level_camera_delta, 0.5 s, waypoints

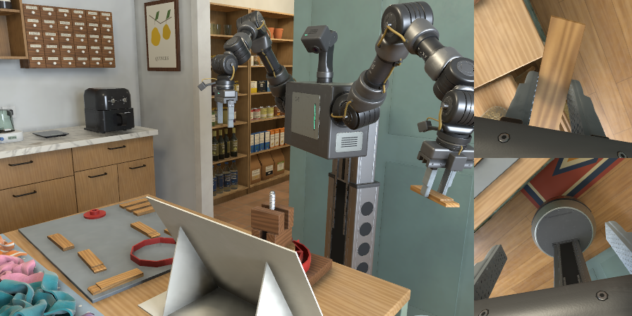R -45 209 1502, 0 100 0, -35 0 94, 110. L 468 295 927, -10 97 23, 98 7 16, 33. Base. Camera 563, 0 22 97, 100 0 0

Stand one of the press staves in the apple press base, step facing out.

R500500500500500500500 L426529542466543546467 B500500500
